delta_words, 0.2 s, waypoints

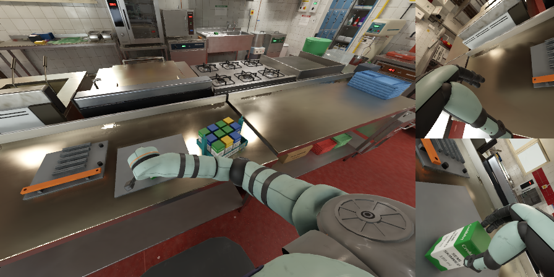R -223 462 326, 1 96 28, -65 -21 73, 53, tips 12 7 104, 18 72 106, 3 72 105. L -611 233 89, 0 100 0, 88 0 -47, 81, tips 13 10 103, 18 -89 104, 3 -90 105. Base. Head -22 41. Camera 568, 2 71 71, 100 -3 0

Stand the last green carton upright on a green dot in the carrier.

R down 8 away 1 tipaway 0 open 1t500500500i500500499m500500500 L right 0 tipaway 0 B500500500 E501500
